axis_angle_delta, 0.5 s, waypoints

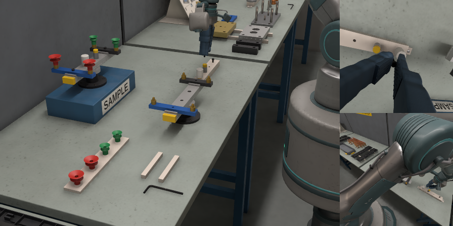R 528 -311 119, 1 17 -99, 2 99 17, 8. Base. Camera 52 1275 744, 32 -82 -47, -94 -35 -1

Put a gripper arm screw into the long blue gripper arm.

position: -1.2 20.2 3.4; rotation: 0.97 0.16 0.16 1.6; gripper: 0.0
base: 0.0 0.0 0.0
